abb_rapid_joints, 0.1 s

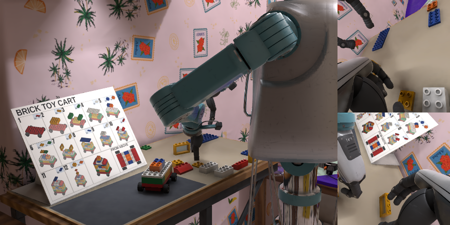R joints 59 64 -87 133 26 -59 63, 381 -199 135, 0 0 -100, 94 34 0, 43, tips 15 18 124, 24 75 126, 7 76 125. L joints 60 13 -98 92 40 -42 25, 361 -86 36, 0 0 -100, -36 93 0, 18, tips 17 -24 106, 17 -70 108, 6 -44 74. Torso joints 382. Base. Camera -195 1429 585, 39 -89 -23, -92 -39 -2
T_ROB_R: MoveAbsJ [59.2,64.0,-86.7,133.0,26.2,-59.4,63.3], vmax, fine, tool0;
T_ROB_R: g_MoveTo 42.8;
T_ROB_R: Set_thumb [14.5,17.8,124.2];
T_ROB_R: Set_index [24.2,75.5,125.6];
T_ROB_R: Set_middle [6.6,75.8,125.0];
T_ROB_L: MoveAbsJ [59.9,13.4,-98.1,92.3,40.0,-42.1,24.7], vmax, fine, tool0;
T_ROB_L: g_MoveTo 17.6;
T_ROB_L: Set_thumb [17.1,-24.3,106.4];
T_ROB_L: Set_index [17.2,-70.0,107.9];
T_ROB_L: Set_middle [6.2,-43.7,74.2];
Set_torso [381.7];
Set_base [0.0,0.0,0.0];

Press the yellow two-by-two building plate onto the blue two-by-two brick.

T_ROB_R: MoveAbsJ [59.1,63.9,-86.8,132.8,26.0,-59.3,63.3], vmax, fine, tool0;
T_ROB_R: g_MoveTo 42.7;
T_ROB_R: Set_thumb [14.6,17.1,124.2];
T_ROB_R: Set_middle [6.7,75.7,125.0];
T_ROB_L: MoveAbsJ [58.8,12.2,-99.9,88.9,38.9,-39.2,25.1], vmax, fine, tool0;
T_ROB_L: g_MoveTo 17.5;
T_ROB_L: Set_thumb [17.0,-23.7,106.5];
T_ROB_L: Set_index [17.2,-70.1,107.8];
T_ROB_L: Set_middle [6.2,-43.7,74.3];
Set_torso [382.8];
Set_base [0.0,0.1,0.0];
